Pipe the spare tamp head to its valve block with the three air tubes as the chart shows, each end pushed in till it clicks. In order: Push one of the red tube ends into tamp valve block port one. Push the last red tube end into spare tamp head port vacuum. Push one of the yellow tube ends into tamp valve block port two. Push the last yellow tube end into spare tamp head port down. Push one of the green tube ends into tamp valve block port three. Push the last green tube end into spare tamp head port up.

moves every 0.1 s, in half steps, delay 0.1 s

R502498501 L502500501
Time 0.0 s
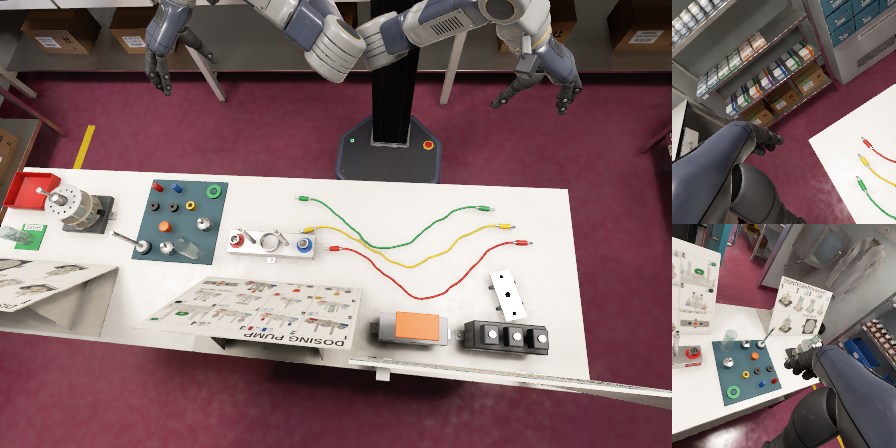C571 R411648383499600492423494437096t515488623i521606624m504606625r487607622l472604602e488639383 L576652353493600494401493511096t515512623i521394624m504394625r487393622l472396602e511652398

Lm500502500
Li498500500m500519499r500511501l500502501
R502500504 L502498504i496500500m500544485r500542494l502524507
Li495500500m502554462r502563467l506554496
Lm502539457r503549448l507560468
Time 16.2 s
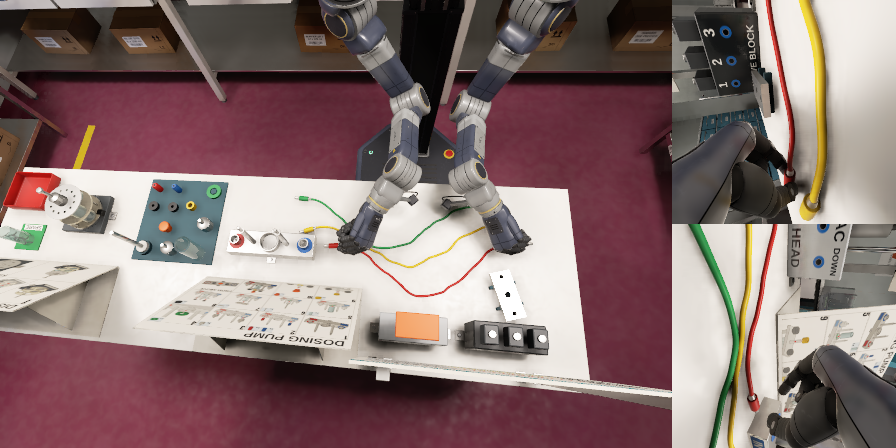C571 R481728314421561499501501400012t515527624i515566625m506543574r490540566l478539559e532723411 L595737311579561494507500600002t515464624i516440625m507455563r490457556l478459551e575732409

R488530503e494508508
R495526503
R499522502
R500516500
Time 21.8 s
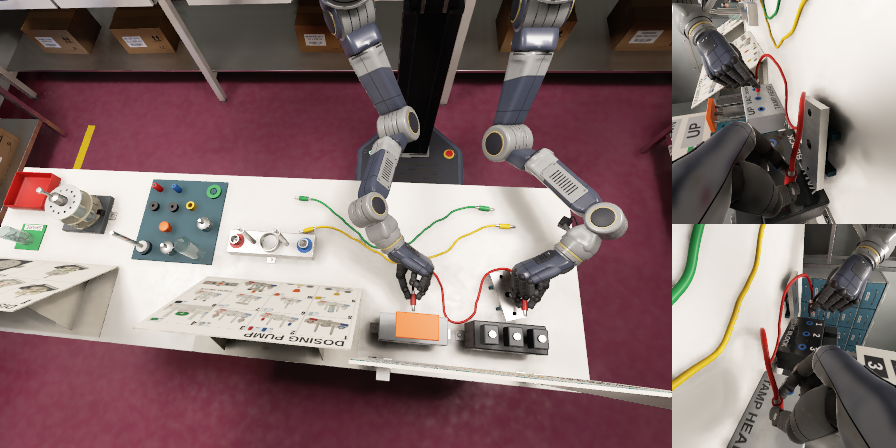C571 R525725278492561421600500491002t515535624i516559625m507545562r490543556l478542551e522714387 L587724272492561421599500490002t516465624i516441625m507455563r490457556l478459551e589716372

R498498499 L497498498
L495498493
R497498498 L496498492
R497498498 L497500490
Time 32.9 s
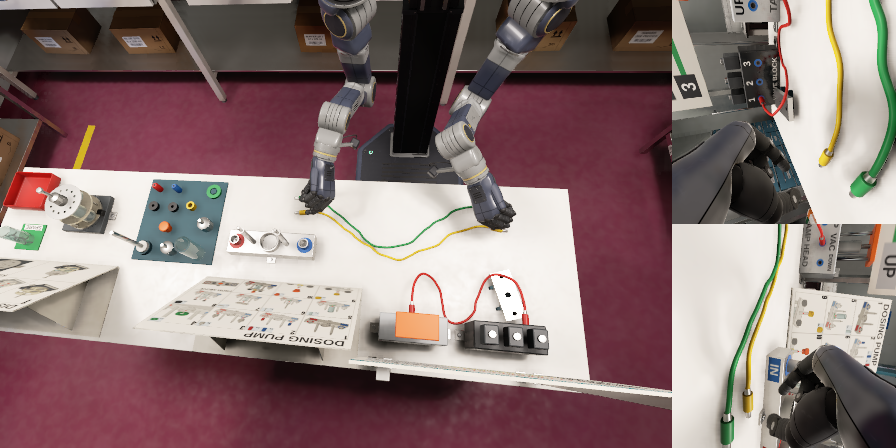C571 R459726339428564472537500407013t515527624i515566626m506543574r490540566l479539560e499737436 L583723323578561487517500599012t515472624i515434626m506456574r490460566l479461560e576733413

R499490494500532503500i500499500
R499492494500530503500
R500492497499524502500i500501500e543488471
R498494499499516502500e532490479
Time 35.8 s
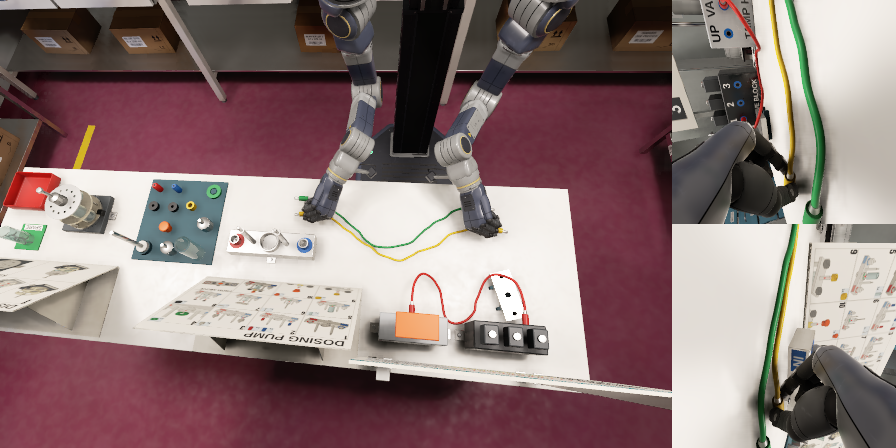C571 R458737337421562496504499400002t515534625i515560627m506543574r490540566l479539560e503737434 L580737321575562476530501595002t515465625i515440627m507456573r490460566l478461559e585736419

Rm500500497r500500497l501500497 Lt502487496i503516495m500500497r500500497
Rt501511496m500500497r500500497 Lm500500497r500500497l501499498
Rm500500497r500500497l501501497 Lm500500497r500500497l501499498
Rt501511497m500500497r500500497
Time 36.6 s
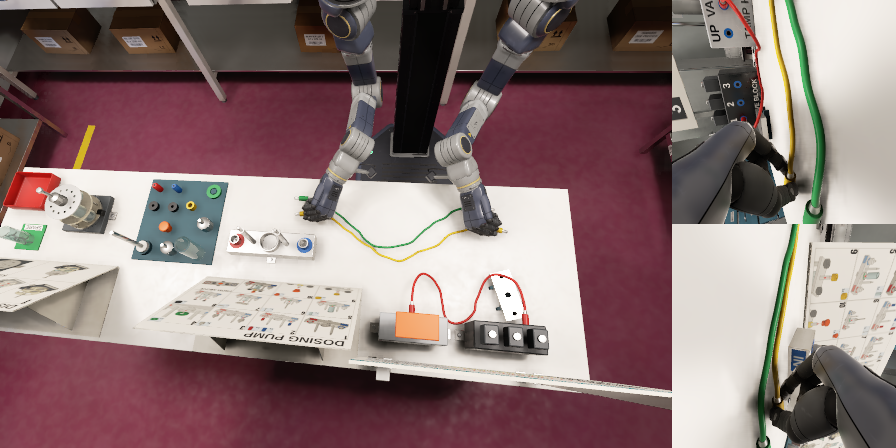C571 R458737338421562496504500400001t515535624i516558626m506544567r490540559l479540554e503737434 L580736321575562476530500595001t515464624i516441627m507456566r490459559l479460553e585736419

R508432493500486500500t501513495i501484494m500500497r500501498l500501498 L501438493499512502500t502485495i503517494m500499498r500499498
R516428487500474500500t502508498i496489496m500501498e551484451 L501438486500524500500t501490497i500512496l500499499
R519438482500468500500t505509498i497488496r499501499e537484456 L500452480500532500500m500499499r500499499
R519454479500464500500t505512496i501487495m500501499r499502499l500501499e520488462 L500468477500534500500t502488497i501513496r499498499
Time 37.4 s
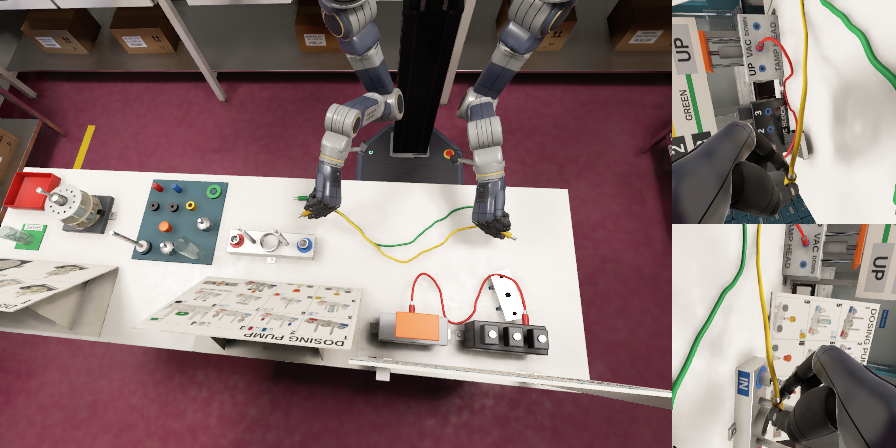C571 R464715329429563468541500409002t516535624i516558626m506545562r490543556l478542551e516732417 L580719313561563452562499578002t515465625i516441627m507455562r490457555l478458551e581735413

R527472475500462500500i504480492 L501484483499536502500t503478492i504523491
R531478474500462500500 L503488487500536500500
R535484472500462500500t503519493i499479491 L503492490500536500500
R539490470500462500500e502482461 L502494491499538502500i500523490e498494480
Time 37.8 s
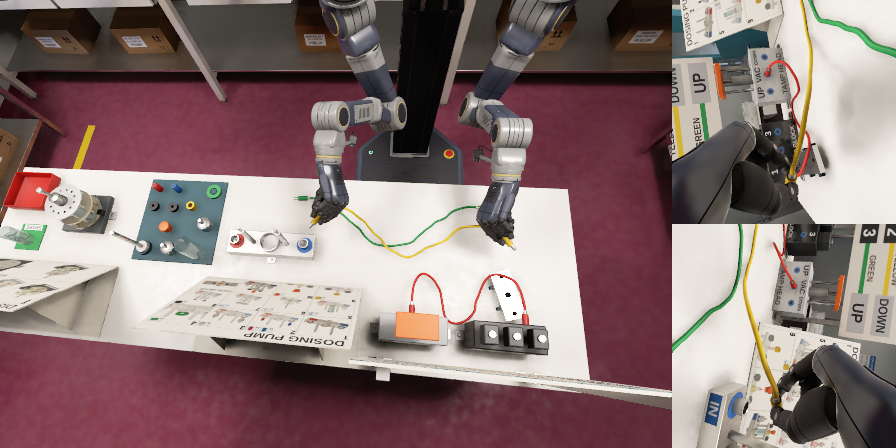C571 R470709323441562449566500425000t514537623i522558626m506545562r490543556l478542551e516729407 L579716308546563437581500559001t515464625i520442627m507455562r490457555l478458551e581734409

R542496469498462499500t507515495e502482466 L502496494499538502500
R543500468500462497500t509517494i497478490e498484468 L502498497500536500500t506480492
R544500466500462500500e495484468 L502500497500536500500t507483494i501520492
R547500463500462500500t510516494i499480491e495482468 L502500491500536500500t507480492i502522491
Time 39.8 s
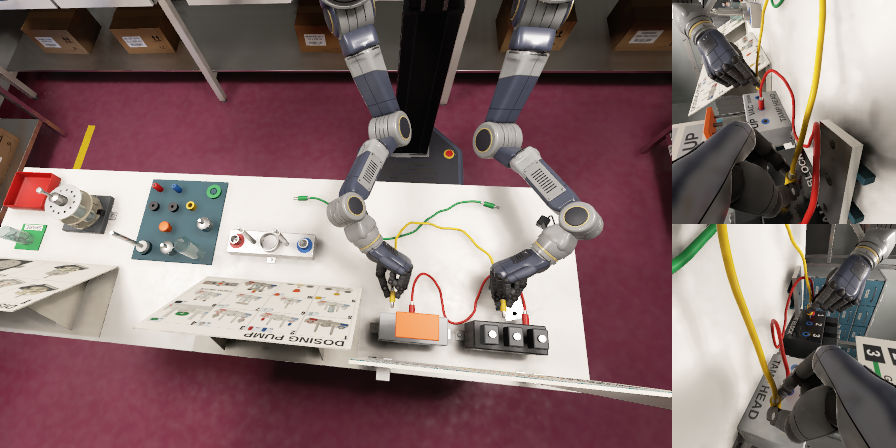C571 R513725279493562422600500491002t518534625i516557626m506545562r490543556l478542551e516715385 L575724273492562422600500490002t516465625i516442626m507455562r490457555l478458551e584717374

Rt501512497
hold
hold
Lt501489497i501512496
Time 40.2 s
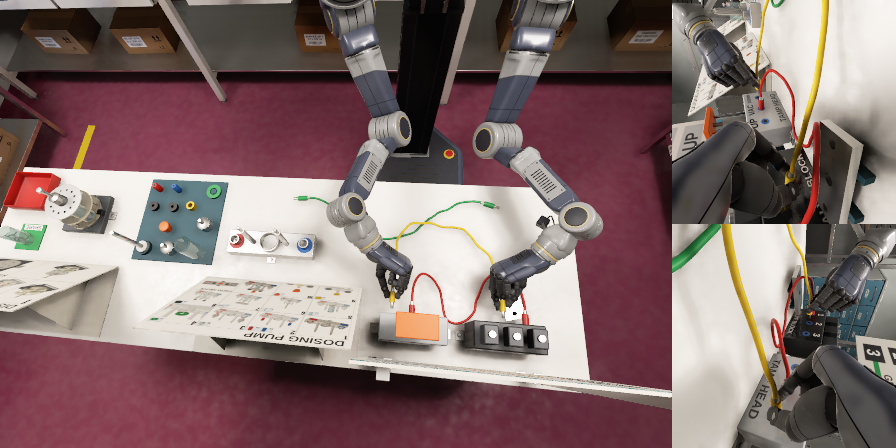C571 R513725279493562422600500491002t518534625i516558626m506545562r490543556l478542551e516715385 L575725272492562422600500490002t517465624i516441627m507455562r490457555l478458551e584717374

hold
hold
Rt500511496
hold
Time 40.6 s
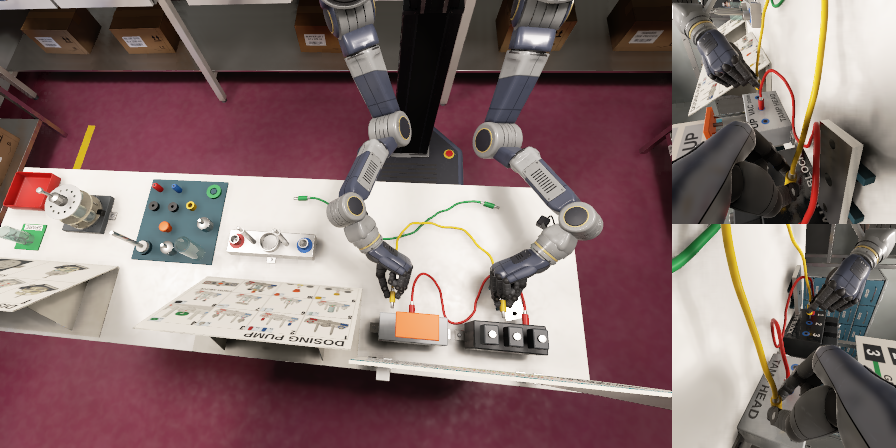C571 R513725279493562422600500491002t517534625i516558626m506545562r490543556l478542551e516715385 L575725272492562422600500490002t516465625i516442626m507455562r490457555l478458551e584717374

hold
hold
hold
hold
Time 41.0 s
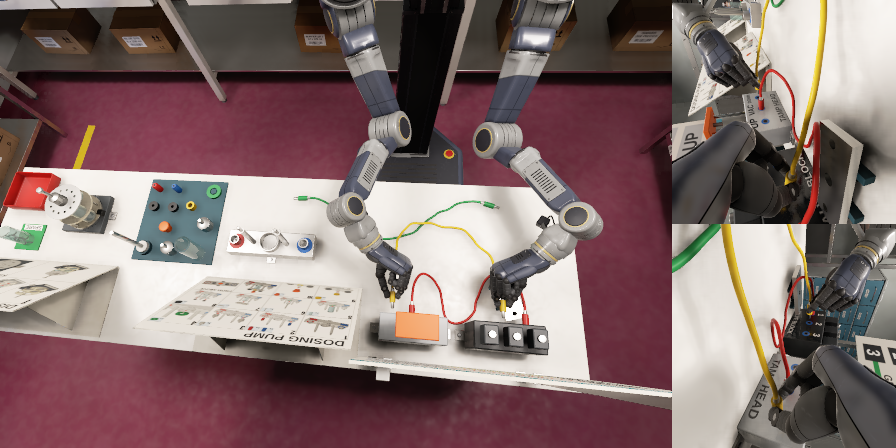C571 R513725279493562422600500491002t516534624i516558626m506545562r490543556l478542551e516715385 L575725273492562422600500490002t516465625i516442626m507455562r490457555l478458551e584717374

R500498497 L500498497
R498498493 L498498493
R496496492 L496498492
R496496492 L498496493
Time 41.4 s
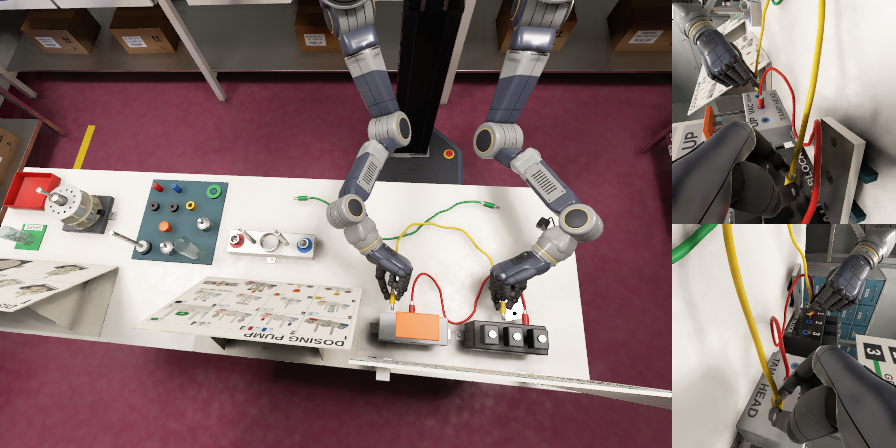C571 R512725277493562422600500491002t516534624i516558626m506545562r490543556l478542551e516714384 L575725271492562422600500490002t516465625i516442626m507455562r490457555l478458551e584716374

R496496492 L499496492
R498498493 L499496492
R499498494 L498498493
R499498494 L498500496
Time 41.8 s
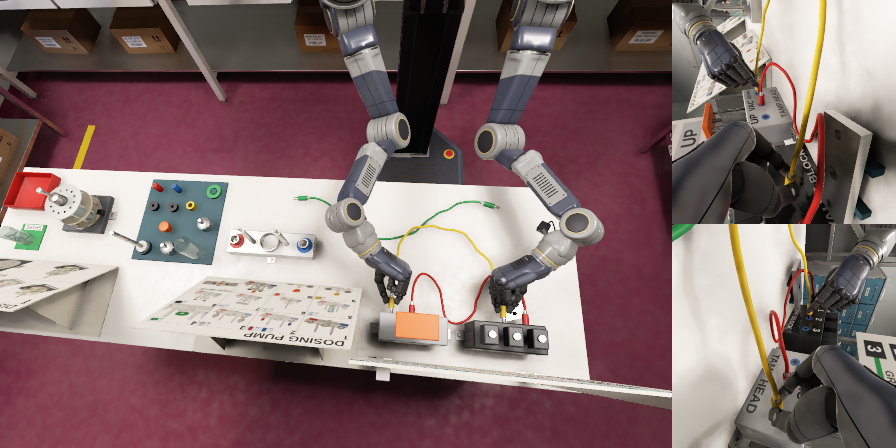C571 R512724275493562422600500491002t516534624i516558626m506545562r490543556l478542551e515713383 L575724269492562422600500490002t516465625i516442626m507455562r490457555l478458551e584715372

L498498499
hold
hold
hold
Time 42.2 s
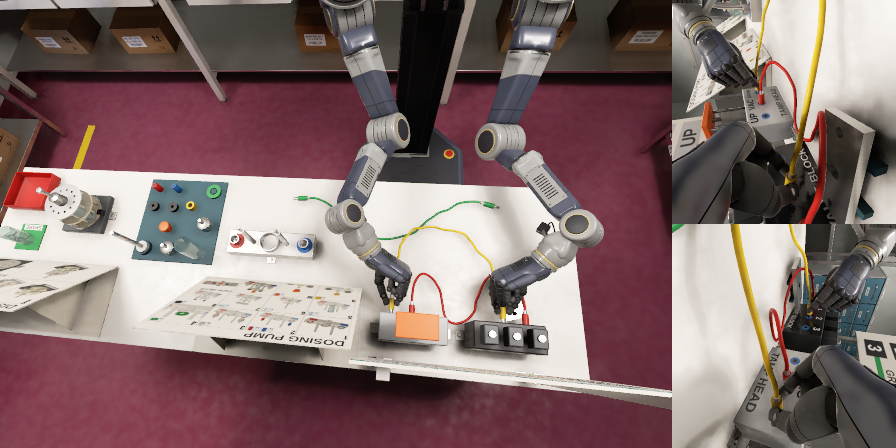C571 R512724275493562422600500491002t516534624i516558626m506545562r490543556l478542551e515712382 L574724268492562422600500490002t516465625i516442626m507455562r490457555l478458551e585714372

Lt500488496
hold
hold
hold
hold
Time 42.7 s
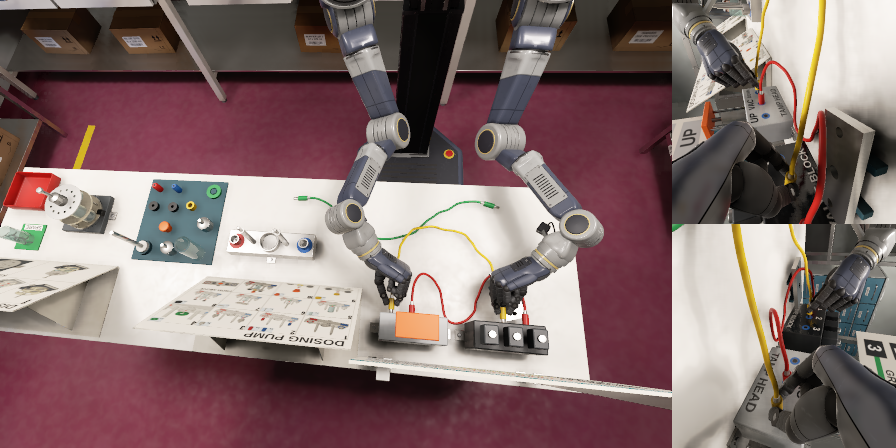C571 R512724275493562422600500491002t516534624i516558626m506545562r490543556l478542551e515712382 L574724268492562422600500490002t515465625i516442626m507455562r490457555l478458551e585714372

L500500500
R498500496t502515495i502487496m500500501r500500501l500500501 L501498496t502484494i503515494m500500501r500500501
R496500492t502518493i503483494 L500498490t502480493i503519493
R494500488t502520493i503481493 L501498486t502477491i504523491
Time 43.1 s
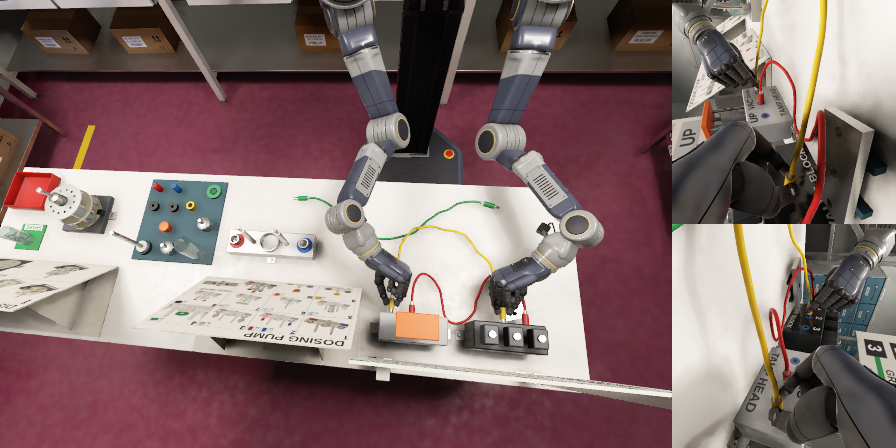C571 R512724274493562422600500491002t516535624i516558626m506545563r490543556l478542551e515712382 L575724268492562422600501490002t515465624i516442626m507455563r490457556l478458551e585714371

R494500485t502523491i503477490r500500499 L502500484t502473489i505526489
R492500484t502526489i504473488 L502502484t503470487i506530486r500500499
R492502484t503529487i504470485m500500499l501500499 L504500482t504467484i506533483
R494502482t503532484i503466482 L505500478t504465482i507536480
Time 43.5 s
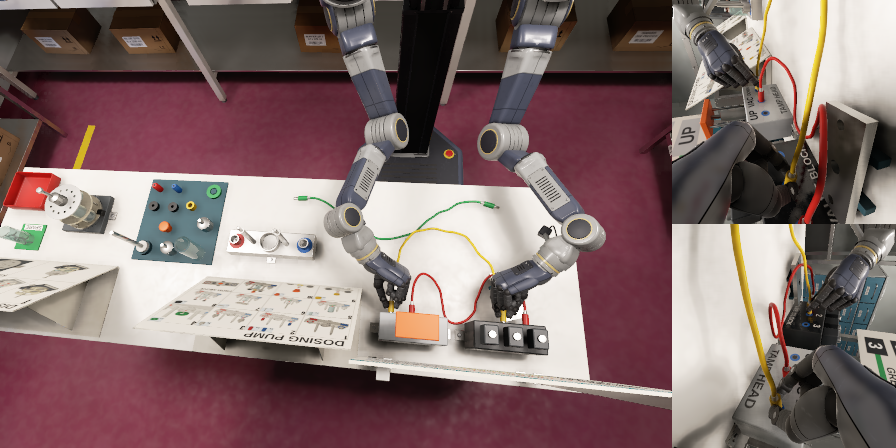C571 R511724273493562422600500491001t517536624i520558626m506545563r490543556l478542551e514710380 L575724266491563423599501490001t516464624i516442626m507455563r490457556l478458551e585712369

R492502478t504535481i506464479 L505500474t504463480i508538478
R489502476t504535482i507464480e498484486 L504502472t504464481
R488502480t504534482 L506502477m500500499
Rt503533483i507463478
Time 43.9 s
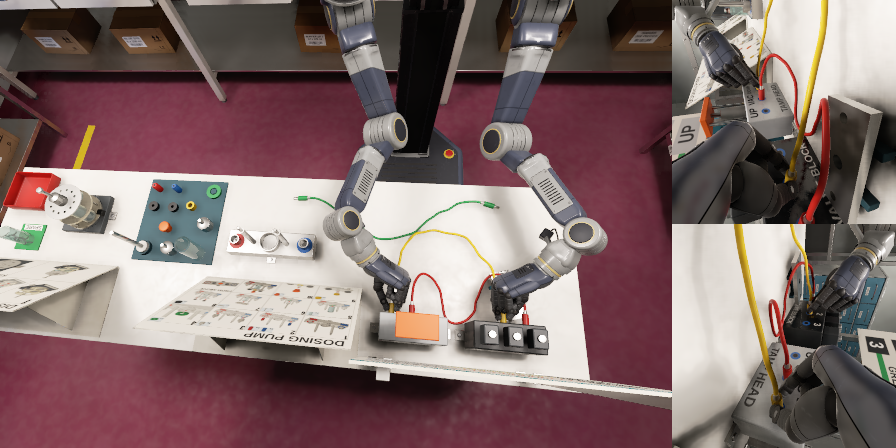C571 R511724271494563422600500492000t517537623i516558626m506545562r490543556l478542551e513708378 L575724265491563423599501489000t516463624i516441626m507455563r490457556l478458551e586710368

hold
hold
R493502492 L504504488
R496502502t502526489i505471486 L504504498t502473488i505531485
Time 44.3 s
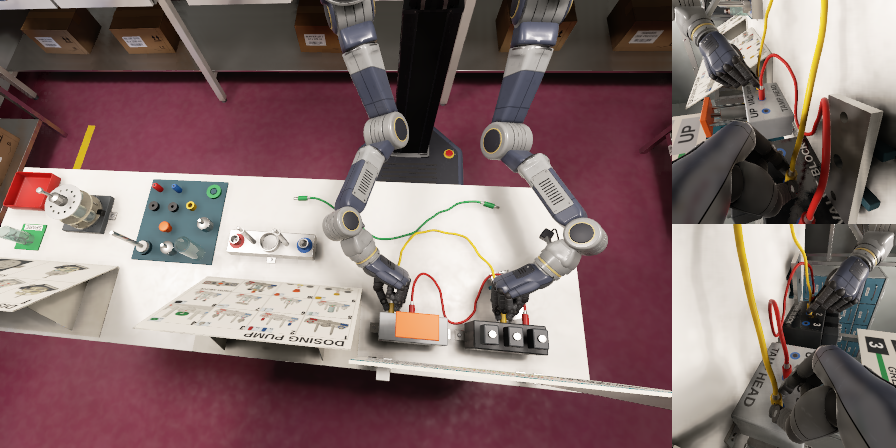C571 R511724271494563422600500492000t517537623i517558626m506545562r490543556l478542551e513708378 L575724265491563423599501489000t517462624i516441626m507455562r490457556l478458551e586710367

R496502502t501509497i501489497 L503504500t501490497i502511497
Rt501499500i501501500 Lt501501500i500499500
R496500499t501498500i501502500 Lt501502500i500498500
Rt501497500i500502500 Lt500503499i499498499
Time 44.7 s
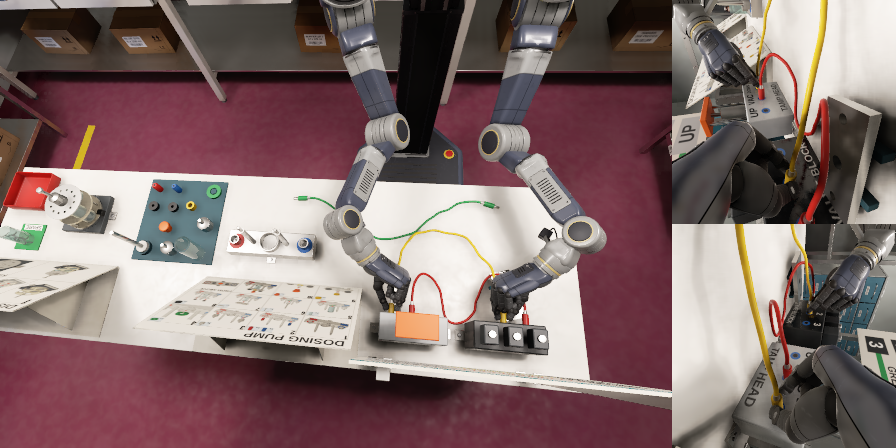C571 R511724271493562422600500491002t516535624i517561626m506545562r490543556l478542551e514710379 L575724265492562422599501490002t516464624i516439627m507455562r490457556l478458551e586712369

Rt500496500i499503500 Lt500504500i499498499
Rt499494500i499505499m500499505r500498504l500498504 Lt499507500i499494498m500501505r500502504l500502504
Ri499505498m500499504r500499503l500499503 Li499495499m500501504r500501503l500501503
Rt499497501i499502499m500499507r500498506l501498506 L499496504i499498499m500501507r500502506l501502505
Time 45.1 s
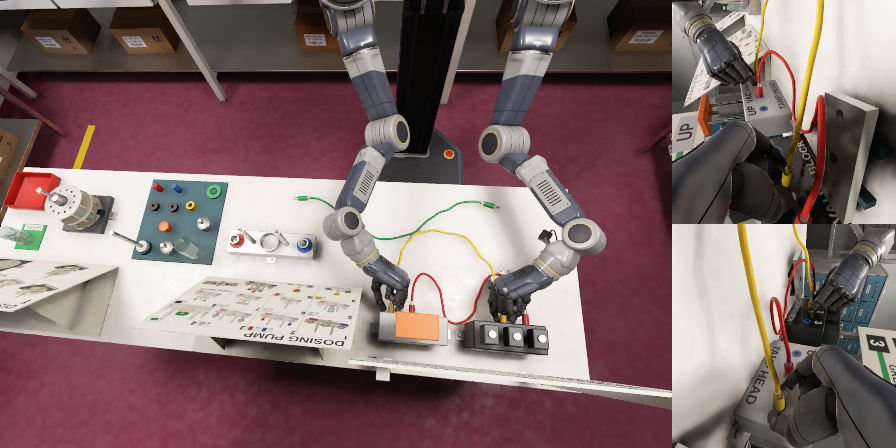C571 R511725271493562422600500490010t516530624i516565626m506544565r490542558l478541553e514710379 L575725264492562422600500490010t516470624i515434625m507456565r490458558l478460553e586712369

Rr500499504l500499503 Lm499500504r500500504l501500503
R501496506i500499500m500501504l500500503 L499494504i500502500m499499504r500500504l500500503
R502476517t499500500m500501503r500500502l500500502 L501476518t499500501m500499503r500500502l500500502
R498456534500504500500i500499500r500500502 L503456535500496500500m500500502r500500502e486508512
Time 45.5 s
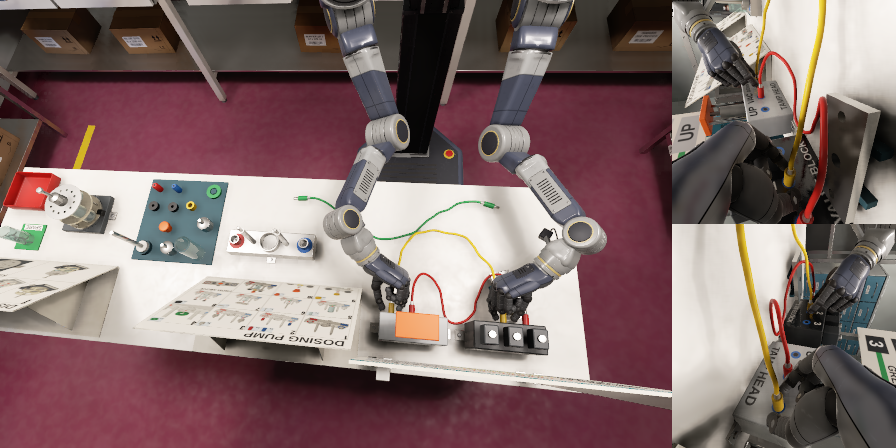C571 R511724272493562422600500491012t516528625i515567625m507544571r490540562l478540557e514710379 L575724265492562422600501490013t516472624i515433625m506456570r490459563l478460557e586712369

R484452553500518500500m500500502r500500502 L503452561500486500500m500500502r500500502l501500501e476526534
R470462568500530500500r500500502l501500501 L501460582500476500500m500500502l501500501e473544557
R462474572500536500500m500500501r500500502 L500474587500470500500r500501501
R457484568500538500500m500499501 L500484584500468500500m500500501r500501501l500501501
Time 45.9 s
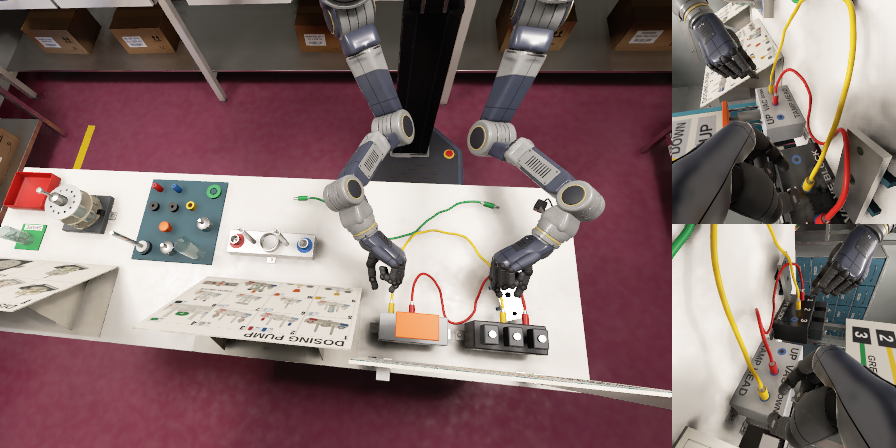C571 R506715284481562424597500475012t515528624i515566625m507544573r490540565l479539559e518714386 L576715279502562422600500503012t515472625i515434625m506456573r490459565l479460559e581718377

R458490563500538500500e515528545 L499490578503466500500m500501501
R457492561502538501500e515524542 L500492574503466500500
R458492563502538501500e509522543 L501492567500468500500
R458494563500538500500e507522543 L499494560500468500500
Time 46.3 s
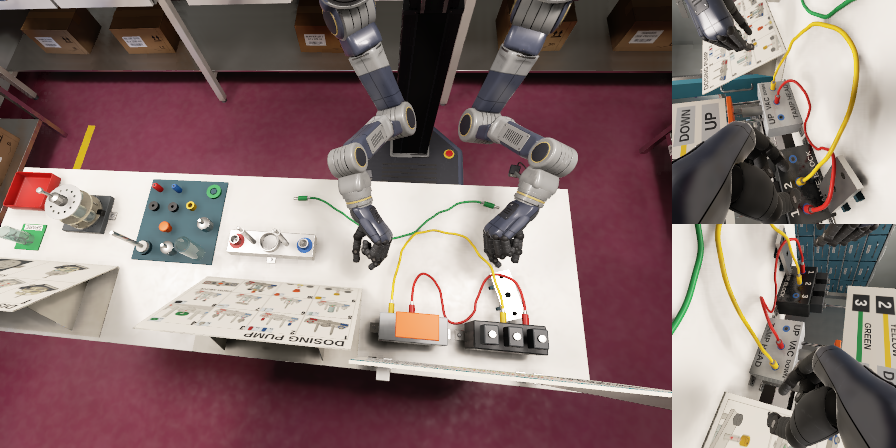C571 R495712298460562433586500449011t515528624i515566625m507543574r490540566l479540559e521721396 L576713296522563425596500528012t515472625i515434625m506457574r490460566l478461560e578728392

R458496563500538500500e505520542 L496496553500468500500
R456498562502538501500 L496498550500468500500
R457500561500538500500 L497498546501468498500
R457502561500538500500 L497500543501468498500
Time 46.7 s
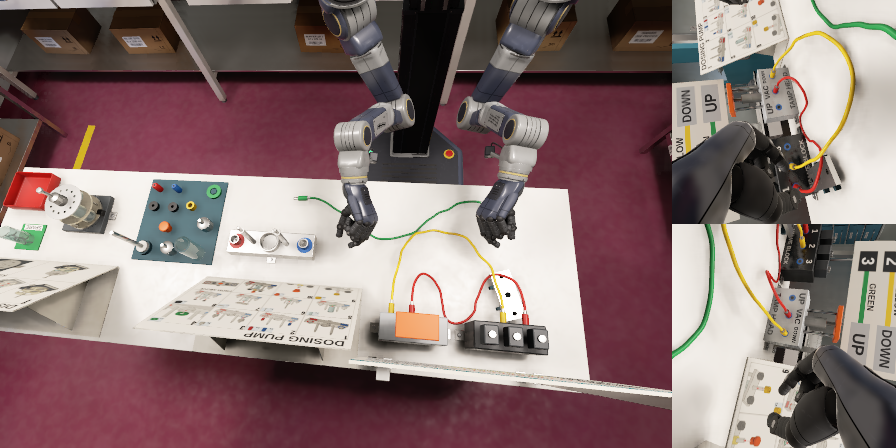C571 R485712312442562447568500426011t515528624i515566625m507543574r490540566l479540559e522726406 L576712308539563433586500550012t515472625i515434625m506457574r490460566l478461560e579732404

R456504562502538501500 L495504545500468500500
R458508563503538500500 L497508546500468500500
R459516562501538498500 L499514550500468500500
R457520561500538500500e484516546 L499520553502468501500
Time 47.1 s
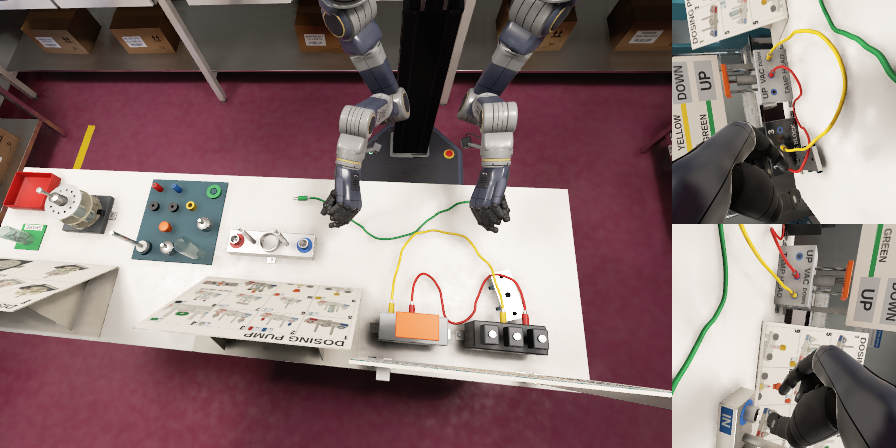C571 R475713326430563466544500410011t515528624i515566625m507543574r490540566l479540559e520730416 L576713318554563444572500570012t515472625i515434625m506457574r490460566l478461560e581735412

R455524561500538500500 L500524556502468501500
R457526561500538500500 L500526558501468498500
R460528557502536501500 L501526557501470498500
R462524552502532501500 L500526551500472500500
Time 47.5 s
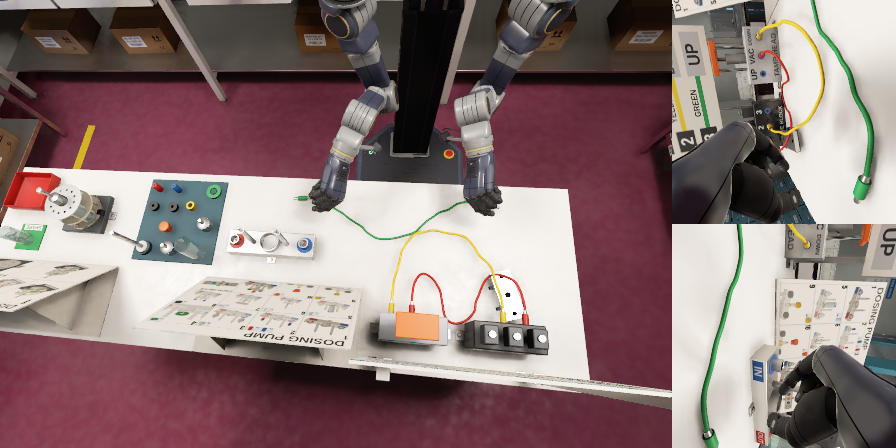C571 R465719340423563487517500401011t515528624i515566625m507543574r490540566l479540559e514734426 L576719331566563459553500585012t515472625i515434625m506457574r490460566l478461560e587736419

R469518542500526500500 L499520540500478500500
R478514531500520500500 L501514528500484500500
R489508517 L502508517502490501500
R498502506
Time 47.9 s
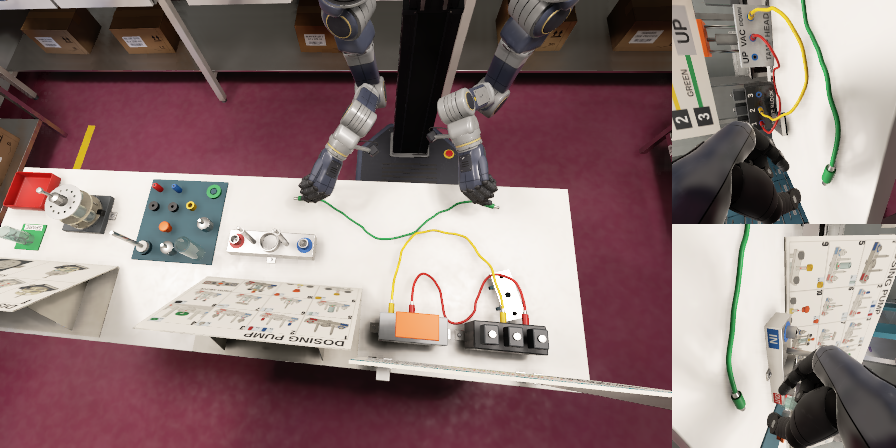C571 R458723348422562501499500400011t515528624i515566625m507543574r490540566l479540559e505737433 L576723339571563469540501592012t515472625i515434625m506457574r490460566l478461560e591737422

hold
hold
hold
hold
R502502501
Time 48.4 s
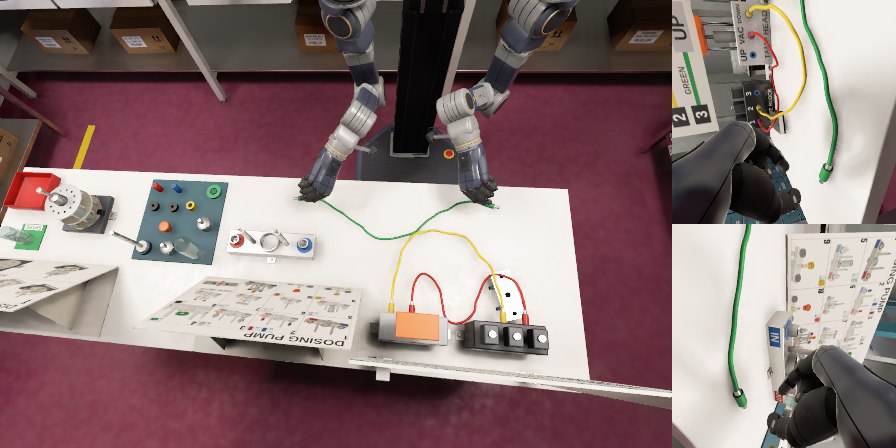C571 R458723348422562501499500400011t515528624i515566625m507543574r490540566l479540559e505737433 L576723339571564470539500592012t515472625i515434625m506457574r490460566l478461560e591737422

L502500501
hold
R500498503
hold
R500502503 L502502501
